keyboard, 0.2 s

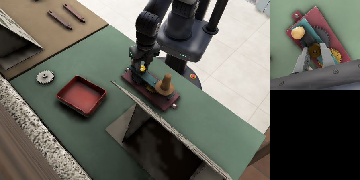R 70 681 600, 0 100 0, 90 0 43, 27. Base. Camera 761, 5 81 58, 100 -6 0

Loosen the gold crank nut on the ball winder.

> q23 x27
